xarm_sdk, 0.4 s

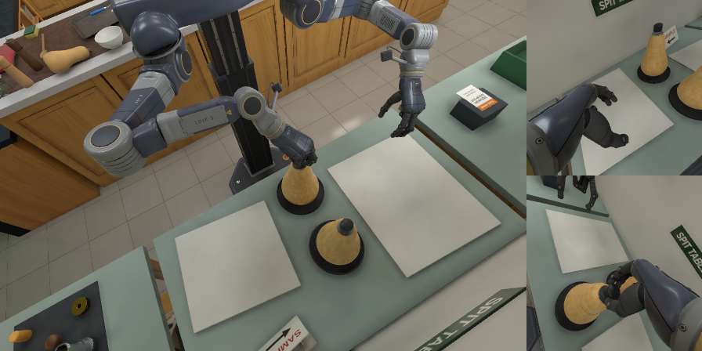R 415 -2 245, 0 0 -100, 77 64 0, 24, tips 15 28 124, 24 67 126, 6 67 125, -10 41 56, -22 42 51. L 440 308 217, -7 -35 -93, -98 18 0, 70, tips 15 -5 124, 24 -89 125, 6 -89 125, -10 -40 66, -21 -39 60. Base. Camera 757 -199 866, -48 11 -87, 45 88 -14
right.set_servo_cartesian([415.1, -2.2, 245.2, -179.9, 0.1, 130.0])
right.set_gripper_position(215)
right.move_thumb(14.7, 27.8, 124.1)
right.move_index(24.2, 66.7, 125.6)
right.move_middle(6.2, 67.4, 124.6)
right.move_ring(-10.4, 41.5, 56.4)
right.move_little(-21.9, 41.9, 51.2)
left.set_servo_cartesian([440.0, 307.9, 217.1, -180.0, -21.0, -100.5])
left.set_gripper_position(617)
left.move_thumb(14.9, -4.5, 124.5)
left.move_index(24.2, -89.2, 125.4)
left.move_middle(6.4, -89.2, 125.0)
left.move_ring(-9.6, -39.9, 65.6)
left.move_little(-21.4, -38.7, 59.6)
base.move(0.0, 0.0, 0.0)

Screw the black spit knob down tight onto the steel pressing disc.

right.set_servo_cartesian([416.2, -1.4, 245.7, -179.8, -0.1, 86.7])
right.set_gripper_position(83)
right.move_thumb(17.7, 42.9, 120.1)
right.move_index(22.3, 56.8, 122.6)
right.move_middle(5.7, 60.5, 122.4)
right.move_ring(-10.3, 43.4, 55.4)
right.move_little(-21.5, 41.9, 51.1)
left.set_servo_cartesian([440.0, 308.2, 217.3, -180.0, -21.0, -100.5])
left.set_gripper_position(616)
left.move_thumb(15.0, -4.1, 124.5)
left.move_index(24.2, -88.6, 125.4)
left.move_ring(-9.6, -39.9, 65.8)
left.move_little(-21.3, -39.3, 59.3)
base.move(-0.1, 0.0, 0.0)
